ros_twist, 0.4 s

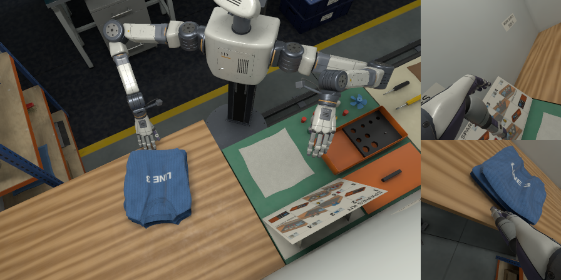R 413 -363 817, -18 -12 -98, 85 47 -22, 29, tips 55 104 74, 26 141 100, 4 154 101, -18 145 97, -39 120 89. L 444 364 1206, 34 2 -94, -94 -5 -34, 96, tips 15 12 123, 21 -105 124, 4 -107 126, -12 -107 122, -27 -101 104. Base. Camera 967 191 2201, -39 -16 -91, -29 95 -4

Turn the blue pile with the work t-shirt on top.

right_twist: {linear: {x: 0.049, y: -0.037, z: -0.005}, angular: {x: 0.00, y: 0.00, z: 0.06}}
right_gripper: {position: 0.030}
right_thumb: {thumb_x: 0.000, thumb_y: 0.000, thumb_z: 0.000}
right_index: {index_x: 0.000, index_y: 0.000, index_z: 0.000}
right_middle: {middle_x: 0.000, middle_y: -0.004, middle_z: 0.007}
right_ring: {ring_x: 0.000, ring_y: 0.000, ring_z: 0.000}
right_little: {little_x: 0.000, little_y: 0.000, little_z: 0.000}
left_twist: {linear: {x: 0.000, y: 0.000, z: 0.000}, angular: {x: 0.00, y: 0.00, z: 0.00}}
left_gripper: {position: 0.096}
left_thumb: {thumb_x: 0.000, thumb_y: 0.000, thumb_z: 0.000}
left_index: {index_x: 0.000, index_y: 0.000, index_z: 0.000}
left_middle: {middle_x: 0.000, middle_y: 0.000, middle_z: 0.000}
left_ring: {ring_x: 0.000, ring_y: 0.000, ring_z: 0.000}
left_little: {little_x: 0.000, little_y: 0.000, little_z: 0.000}
cmd_vel: {linear: {x: 0.000, y: 0.000}, angular: {z: 0.000}}
